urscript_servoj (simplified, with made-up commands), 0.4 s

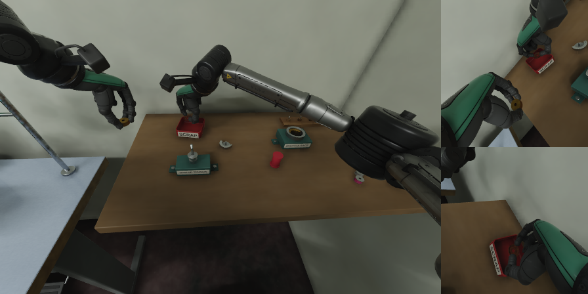R joints 92 22 -73 79 -118 66 -153, 646 11 921, 2 3 -100, 87 50 3, 10, tips 18 29 106, 18 63 108, 7 44 64, -10 42 57, -22 41 52. L joints 135 56 -113 110 88 -57 35, 555 162 988, 0 1 -100, -93 37 0, 16, tips 15 -31 124, 23 -61 125, 6 -63 126, -10 -43 56, -22 -42 51. Torso joints 180. Base. Camera 179 -13 1229, 72 -13 -68, -15 -99 3
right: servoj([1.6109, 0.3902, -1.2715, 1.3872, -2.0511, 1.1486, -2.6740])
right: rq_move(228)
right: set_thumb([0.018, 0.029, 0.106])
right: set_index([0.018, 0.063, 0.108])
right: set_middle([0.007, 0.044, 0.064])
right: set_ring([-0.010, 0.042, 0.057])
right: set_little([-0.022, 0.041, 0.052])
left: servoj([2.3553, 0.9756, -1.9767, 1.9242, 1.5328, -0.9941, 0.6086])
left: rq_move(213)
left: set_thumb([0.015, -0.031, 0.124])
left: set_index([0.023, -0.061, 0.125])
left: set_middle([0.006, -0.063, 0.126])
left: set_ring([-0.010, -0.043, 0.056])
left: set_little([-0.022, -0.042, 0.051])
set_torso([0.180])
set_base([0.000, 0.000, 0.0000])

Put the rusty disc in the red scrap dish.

right: servoj([1.6086, 0.3578, -1.2750, 1.3089, -2.0440, 1.1144, -2.7271])
right: rq_move(239)
right: set_thumb([0.018, 0.031, 0.104])
right: set_index([0.018, 0.059, 0.106])
right: set_middle([0.007, 0.045, 0.065])
right: set_ring([-0.010, 0.041, 0.058])
right: set_little([-0.021, 0.041, 0.052])
left: servoj([2.3547, 0.9756, -1.9765, 1.9234, 1.5339, -0.9937, 0.6075])
left: rq_move(253)
left: set_thumb([0.016, -0.046, 0.119])
left: set_index([0.023, -0.054, 0.123])
left: set_middle([0.006, -0.056, 0.123])
left: set_little([-0.021, -0.042, 0.051])
set_base([0.000, 0.000, 0.0002])
